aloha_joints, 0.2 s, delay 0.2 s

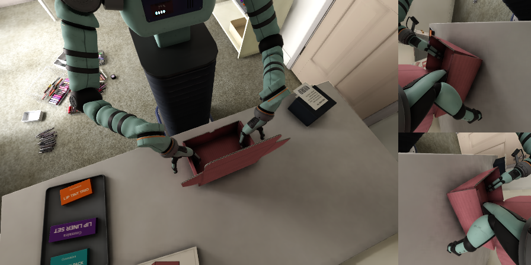R joints 30 31 -30 99 66 -78 -40, 502 -132 831, 50 -18 -85, 1 98 -20, 58, tips 13 2 104, 18 74 106, 4 73 105. L joints 28 27 -25 99 67 -83 -43, 502 140 832, 49 18 -85, -1 98 20, 59, tips 13 -3 104, 17 -74 105, 3 -74 105. Torso joints 277. Base. Camera 656 -141 1473, -38 15 -91, 36 93 0
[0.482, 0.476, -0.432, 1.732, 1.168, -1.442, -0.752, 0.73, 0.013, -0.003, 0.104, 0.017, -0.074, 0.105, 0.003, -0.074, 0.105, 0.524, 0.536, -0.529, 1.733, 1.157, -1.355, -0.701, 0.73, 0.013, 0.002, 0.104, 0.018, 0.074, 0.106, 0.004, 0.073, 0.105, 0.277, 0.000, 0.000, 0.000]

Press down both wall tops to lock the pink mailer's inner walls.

[0.493, 0.468, -0.447, 1.732, 1.148, -1.462, -0.739, 0.70, 0.013, -0.003, 0.104, 0.016, -0.067, 0.105, 0.003, -0.077, 0.105, 0.551, 0.524, -0.546, 1.718, 1.154, -1.386, -0.686, 0.71, 0.013, 0.002, 0.104, 0.017, 0.070, 0.106, 0.003, 0.074, 0.105, 0.276, 0.000, 0.000, 0.000]
